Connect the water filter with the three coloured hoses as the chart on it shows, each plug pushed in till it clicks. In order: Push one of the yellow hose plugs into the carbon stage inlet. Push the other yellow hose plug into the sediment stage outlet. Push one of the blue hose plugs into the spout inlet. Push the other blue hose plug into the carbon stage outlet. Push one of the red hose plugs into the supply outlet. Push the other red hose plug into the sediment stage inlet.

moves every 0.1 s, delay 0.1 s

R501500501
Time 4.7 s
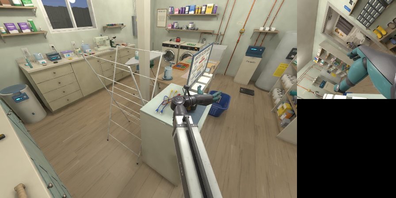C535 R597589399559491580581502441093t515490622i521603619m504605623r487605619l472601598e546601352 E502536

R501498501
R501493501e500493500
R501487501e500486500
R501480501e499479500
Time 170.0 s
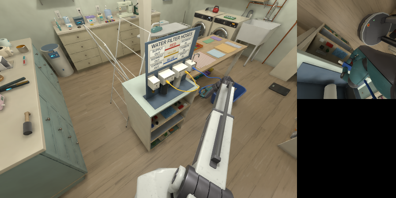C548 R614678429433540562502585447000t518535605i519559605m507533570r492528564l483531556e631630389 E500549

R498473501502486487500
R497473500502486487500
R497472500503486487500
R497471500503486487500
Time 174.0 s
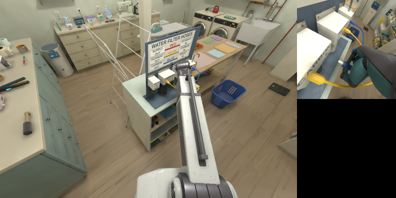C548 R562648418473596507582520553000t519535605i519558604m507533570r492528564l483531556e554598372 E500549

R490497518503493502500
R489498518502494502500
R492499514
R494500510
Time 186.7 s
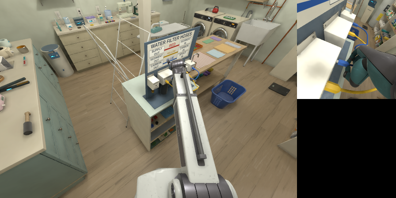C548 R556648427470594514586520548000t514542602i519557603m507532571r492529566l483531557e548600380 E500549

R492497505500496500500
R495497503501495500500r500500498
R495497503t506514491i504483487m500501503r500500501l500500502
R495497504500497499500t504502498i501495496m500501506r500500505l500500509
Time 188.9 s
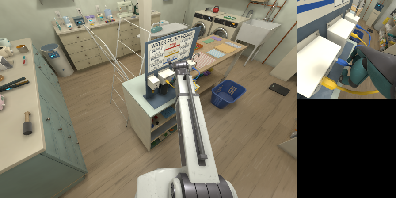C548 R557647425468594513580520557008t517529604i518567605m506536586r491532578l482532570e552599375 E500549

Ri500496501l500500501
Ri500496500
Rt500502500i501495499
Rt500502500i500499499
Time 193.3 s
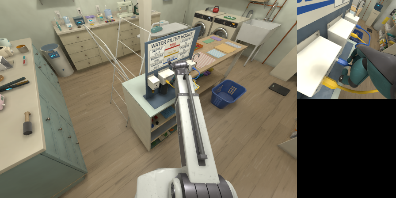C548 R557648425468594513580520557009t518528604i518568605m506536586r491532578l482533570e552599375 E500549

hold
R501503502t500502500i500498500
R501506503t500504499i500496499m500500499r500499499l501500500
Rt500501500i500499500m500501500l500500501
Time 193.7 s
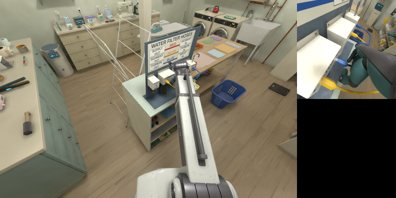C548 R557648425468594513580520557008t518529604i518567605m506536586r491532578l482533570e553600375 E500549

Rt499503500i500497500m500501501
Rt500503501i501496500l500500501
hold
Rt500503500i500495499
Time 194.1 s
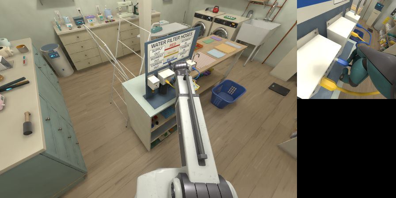C548 R557649425468594513580520557002t517533604i518563605m507536585r491531578l481532570e553601376 E500549

Ri500495499
Rt500502500i501496499
Rt500503500i501496499
Rt500503500i500501500
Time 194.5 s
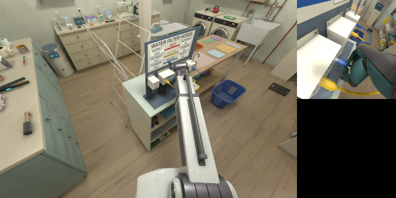C548 R557649425468594513580520557000t517535604i519558604m507536586r491531578l481532570e553601376 E500549

Rt501507496i501492496m499500500r500500498l501500499
Rt502516489i503484488m500498496r500499496l502499497
Rt504523482i506477480r500499496l502499496
Rt504523483m500498496r500499496l502499496
Ri505480483m500499496r500499496l502499496
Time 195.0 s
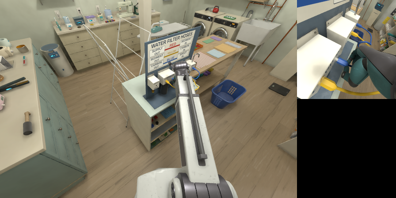C548 R557649425468594513580520557000t517539602i520555602m506535582r491530575l482531567e553601376 E500549

R499498503500501500500m500499496r500499496l501499496
R498497504500503500500m500499496r500499496l501499496
R497497504501504501500t504523483i505479482m500499496r500499496l501500497
R496498505502505501500m500499496r500499496l501500497
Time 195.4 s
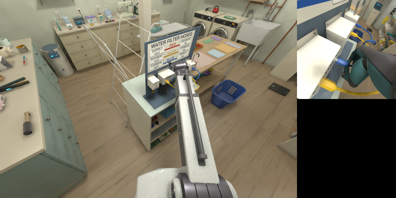C548 R557649425468594513581520555000t517539602i519555602m506534578r492529571l483530562e552600376 E500549

R495499507501504500500m500499496r500499496
R494499508499503499500m500499496r500499496l500501498
R494500508498502499500
R493500509497501498500m500500497r500500496l500501499
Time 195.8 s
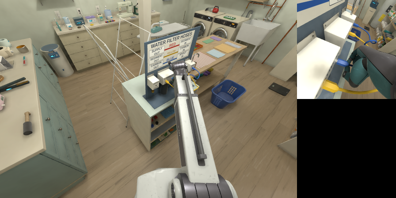C548 R556648426468593516584520550000t515541602i519555603m507532573r492528568l484530558e550601377 E500549

R493501509
R493501510498500499500
R494498509498499499500t507519486i505480481r500500497
R493495508
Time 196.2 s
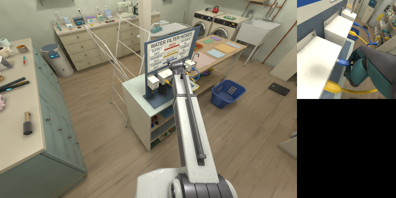C548 R556650427470594514585520548000t514544600i520552602m507532569r492528566l483531557e549601379 E500549

R493494508
R493493508t508519485
R495493505500497499500
R497494503501495500500t508520484i506480480
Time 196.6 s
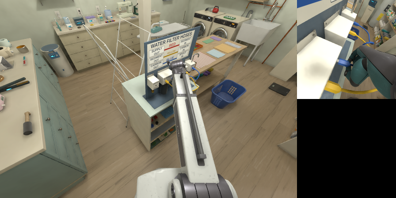C548 R555649427470594513585520548000t513545601i520552603m507532569r492528565l483531557e548600380 E500549

R497494503t507513490i504485486m500500503r500501501l500500502
Rt505499499i501499497m500501507r500501506l500500508
Rt504488502i499509501m500502511r499502512l499501512
R497495504500499499500t503486503i498510501m499504516r499502510
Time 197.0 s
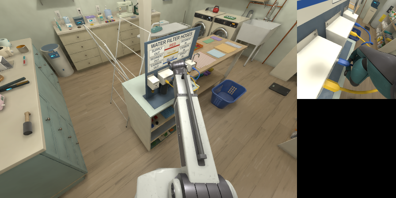C548 R556649426469594513583520552000t514545602i520554604m507532571r492529567l483531559e550600377 E500549

R498497504t503487503i498509500m499504514r499502508
Rt502493501m499504510r500502504l500501502
Rt501499499i500501499m500502503r500501501l500501502
Rt500500499i500501500m500500499r500500499
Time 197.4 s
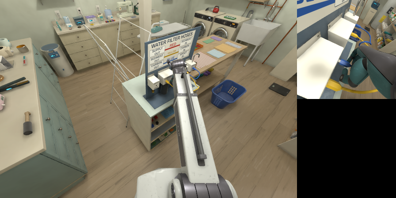C548 R555648426469594513583520552007t518529605i518566605m506536588r491532579l482532569e550599378 E500549

R503500498500498500500
R505500497501496501500t500498500i500502501l500500501
R505500496502496501500t500498500
R504500497501497501500
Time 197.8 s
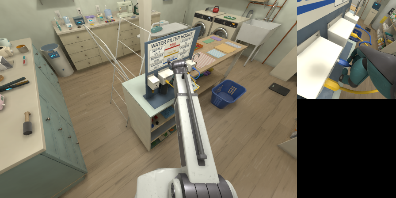C548 R556648426469594513581520555008t518529604i518567605m506536587r491532579l482533570e551599377 E500549

hold
hold
hold
R499498501t500501499i500499499
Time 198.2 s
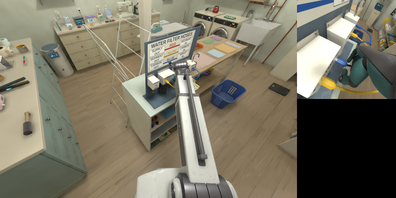C548 R557648425468594513580520557009t518528604i518568605m506536587r491532579l482532570e552599375 E500549

R498497501t500505498i501495498m500499499r500499498l501500499
Rt500502500i500499500m501500500r500500499l501500500
R500499501t500504500i500497500l500500501
Ri500496500m500500501
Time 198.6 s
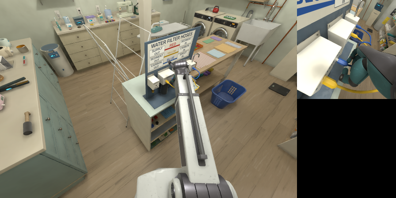C548 R556647425468594513580520557005t518531603i518565605m507536586r491532578l482532570e552599375 E500549

Rl500500501
Rt500502500i501495499
Rt500502500i500501500
Rt500503500
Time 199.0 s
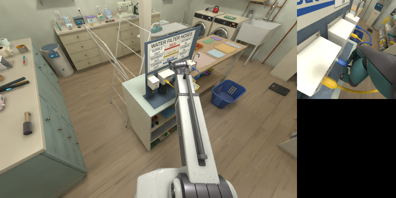C548 R556647425468594513580520557000t518534604i519561604m506536587r491532579l482532570e552599376 E500549

hold
Rt500503500
Rt500503500
hold
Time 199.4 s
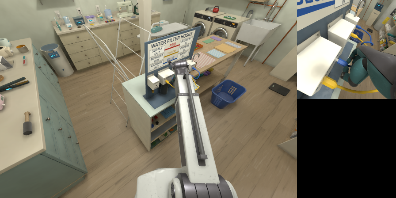C548 R556647425468594513580520557000t518537604i518563605m506536587r491532579l482532570e552599376 E500549

Ri500499500
Rt501506496i502491496m500499497r500499497l501500498
Rt501509493i502487493m500498496r500499496l502499496
Ri502489494m500498496r500499496
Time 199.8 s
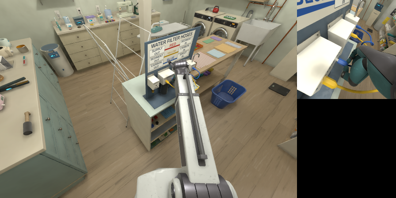C548 R556647425468594513580520557000t518538604i519561604m506535585r491531577l482532569e552599376 E500549

Rt501512493i502490495m500498496r500499496l502499496
R500499501500501500500i502489494m500498496r500499496l501499496
R499497502500503500500t501513492m500499496r500499496l501499496
R498497503501504501500i502488493m500499496r500499496l501500496
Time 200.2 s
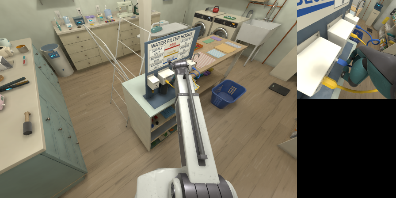C548 R556646425468594513580520556000t518538605i519559603m506533580r491530573l483530563e552599376 E500549

R497498504502505502500t502516488i503486491m500499496r500499496l501500497
R496499505501504500500t503519486i503484489m500499496r500499496l501500497
R495499506499503499500t504521484i503481487m500499496r500499496l500500498
R494500506498502499500t505523481i504479484m500500497r500500496
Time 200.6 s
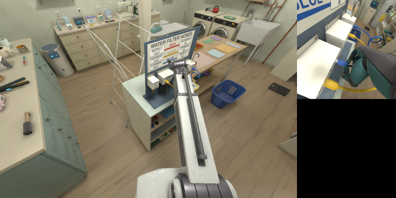C548 R555646426468593516584520551000t515539605i519560604m507532575r492529569l484530559e550598376 E500549

R494501507498501498500t506524479i505478482m500500497r500500496l500501499
R494502507498500498500r500500496l500501499
R494503507m500501498
R493502507498499500500
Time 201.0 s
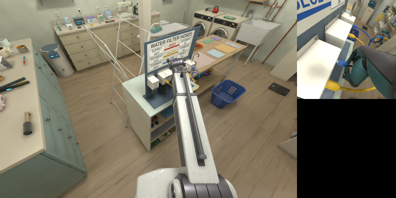C548 R555646427470594515585519548000t514539605i519559603m507532572r492529565l483531557e548598379 E500549

R494500506498499499500
R493498506
R495497503
R497497500501497501500
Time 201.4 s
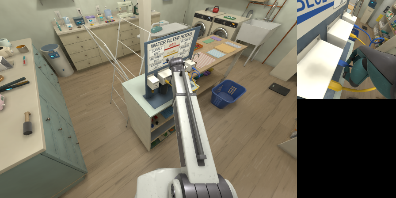C548 R554646427471595513585520548000t514539605i519559603m507532571r492529565l483531556e547597380 E500549

R500498498501495501500t505519485i504483488m500500499
R500498498t501507496i501494497r500500499
Rt499500500i500501500m500500501r500500501
R499498499t499499500m500500501r499500500
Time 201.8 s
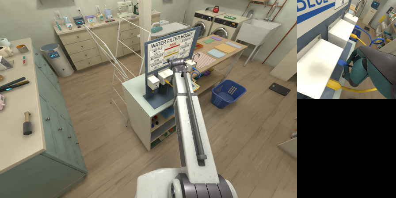C548 R555646426469594513583520552000t515540605i519560604m507532570r492529565l483531556e549597378 E500549

Rt500498500i500500499r500500499
Rt500497500i500500499r500500499
Rt500496501i500501500
Ri500502500
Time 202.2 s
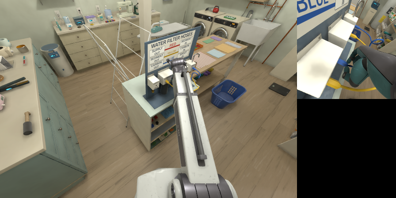C548 R555645426469594512583520552000t514538605i518563604m507532571r492529565l483531557e549597378 E500549

Rt500498500
hold
Rt500499500
R504503499501498500500t501495501i499502500m500501507r500500503l500501504
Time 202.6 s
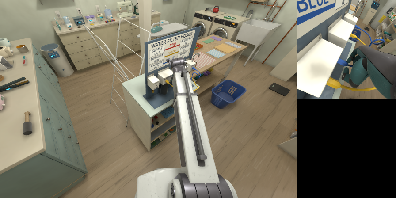C548 R554645426470594512583520552000t514535605i518565604m507532571r492529565l483531557e549597378 E500549

R506506498502496501500t502496500i500501501m500502508r500500505l500500508
R507506498502496501500t502494500i499504501m500500507r500502509l500500505
R506505499501497501500i500502500m500500506l500500507
Rt501497499i500501500m500501506r499502505l500501505
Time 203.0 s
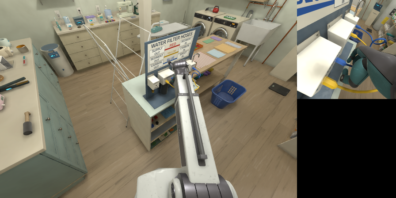C548 R556647425468594513580519556006t516529606i518568605m507533579r492530573l482531563e551599376 E500549

R501502500m500501503r499501504l500501506
Rt501500499m500501503l500501502
Rm500501502l500501502
Rl500500502
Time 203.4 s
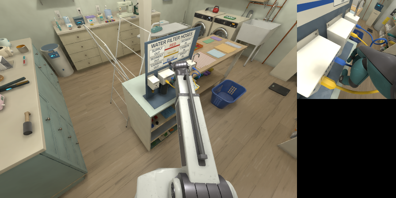C548 R557648425468594513580520557009t517528604i518568605m507534584r491531578l482532568e553600375 E500549

R501500501m500501502l500500502
Rt500499500i500501500m500501502
R504491498t500498500i500502500m499502502
R508479495
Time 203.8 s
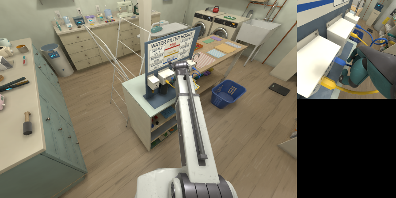C548 R557647425468594513580520557010t517527604i518569605m507535586r491531578l482532570e553600375 E500549

R508466491500500501500
R504458488500501503500
R494456486501502504500
R482459486501502506500
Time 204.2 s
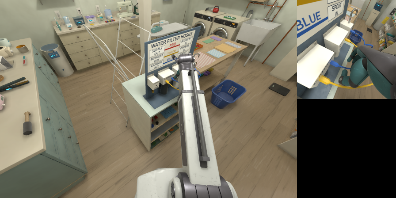C548 R559632420466593514580521556013t517526604i518570605m506537587r491531578l482532570e555589372 E500549

R470463486500502507500
R463468487500502508500
R458473487500502508500
R457477486500502508500
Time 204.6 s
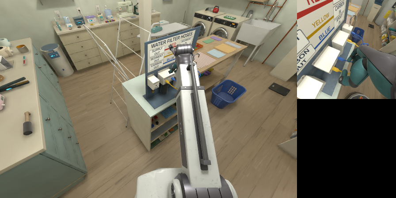C548 R545617414457589516579528554013t517526604i518570605m506537587r491531578l482532570e549576366 E500549

R457478485499502508500
R457479484499502508500
R456480483499501508500
R456481481499501508500
